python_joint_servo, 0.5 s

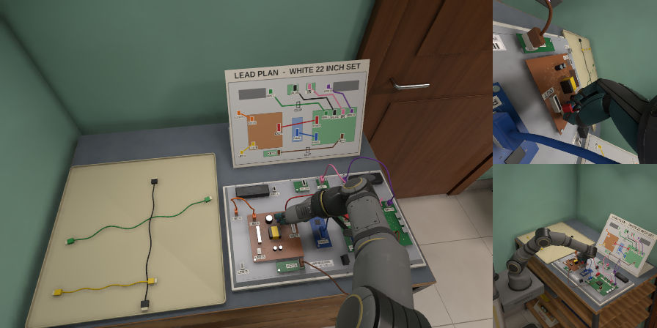R joints 53 34 26 92 33 71 -151, 479 -115 897, 39 12 -91, -15 99 7, 10, tips 13 28 104, 18 50 105, 4 50 105. Torso joints 486. Base. Camera 159 35 1601, 58 -7 -81, -13 -99 0
arm.servo_j([0.919, 0.601, 0.446, 1.604, 0.585, 1.237, -2.634])
arm.gripper.move(0.010)
arm.move_thumb(0.013, 0.028, 0.104)
arm.move_index(0.018, 0.050, 0.105)
arm.move_middle(0.004, 0.050, 0.105)
torso.move(0.486)
base.move(0.000, 0.000, 0.000)

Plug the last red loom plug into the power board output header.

arm.gripper.move(0.000)
arm.move_thumb(0.014, 0.040, 0.100)
arm.move_index(0.017, 0.042, 0.103)
arm.move_middle(0.004, 0.045, 0.104)
